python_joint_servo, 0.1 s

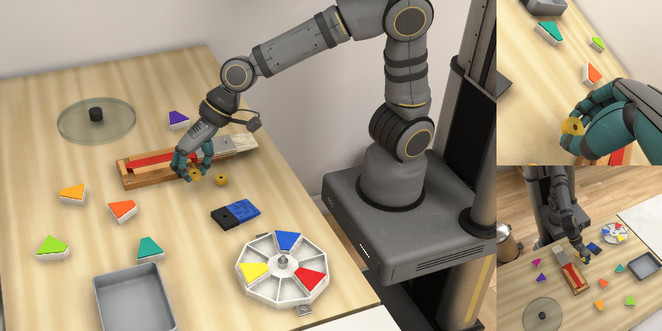R joints -8 1 -24 118 29 31 -45, 475 -64 44, -1 0 -100, 99 13 -1, 18, tips 12 25 104, 18 56 105, 3 56 104. Torso joints 349. Base. Camera 716 878 843, -27 -73 -63, -94 35 0
arm.servo_j([-0.135, 0.012, -0.419, 2.057, 0.505, 0.533, -0.782])
arm.gripper.move(0.018)
arm.move_thumb(0.012, 0.025, 0.104)
arm.move_index(0.018, 0.056, 0.105)
arm.move_middle(0.003, 0.056, 0.104)
torso.move(0.349)
base.move(0.000, 0.000, 0.000)

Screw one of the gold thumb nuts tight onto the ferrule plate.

arm.servo_j([-0.038, 0.092, -0.464, 1.876, 0.727, 0.916, -1.324])
arm.gripper.move(0.003)
arm.move_thumb(0.014, 0.038, 0.099)
arm.move_index(0.017, 0.045, 0.102)
arm.move_middle(0.003, 0.053, 0.103)
